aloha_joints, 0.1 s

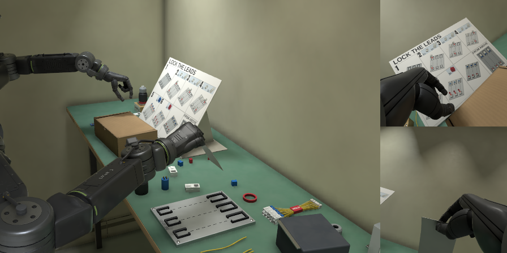R joints 46 80 -49 121 -17 -21 120, 569 -273 204, 74 46 -49, 60 -13 79, 0, tips 14 35 104, 14 44 105, 5 38 53, -9 36 47, -18 35 43. L joints 98 76 -93 102 90 -38 20, 579 319 147, 24 -30 -92, -94 16 -30, 11, tips 13 -23 105, 13 -55 106, 6 -37 63, -8 -34 56, -18 -32 50. Torso joints 584. Base. Camera 130 -1075 593, 43 83 -36, 89 -45 3
[1.713, 1.323, -1.629, 1.777, 1.570, -0.663, 0.355, 0.13, 0.013, -0.023, 0.105, 0.013, -0.055, 0.106, 0.006, -0.037, 0.063, -0.008, -0.034, 0.056, -0.018, -0.032, 0.050, 0.801, 1.405, -0.850, 2.114, -0.288, -0.372, 2.101, 0.00, 0.014, 0.035, 0.104, 0.014, 0.044, 0.105, 0.005, 0.038, 0.053, -0.009, 0.036, 0.047, -0.018, 0.035, 0.043, 0.584, 0.000, 0.000, 0.000]

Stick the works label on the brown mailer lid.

[1.713, 1.323, -1.629, 1.777, 1.571, -0.662, 0.354, 0.13, 0.013, -0.023, 0.105, 0.013, -0.055, 0.106, 0.005, -0.037, 0.062, -0.008, -0.034, 0.056, -0.018, -0.032, 0.050, 0.915, 1.258, -0.939, 2.238, -0.119, -0.576, 1.871, 0.00, 0.014, 0.043, 0.101, 0.016, 0.034, 0.101, 0.005, 0.038, 0.053, -0.009, 0.035, 0.047, -0.018, 0.035, 0.043, 0.584, 0.000, 0.000, 0.000]
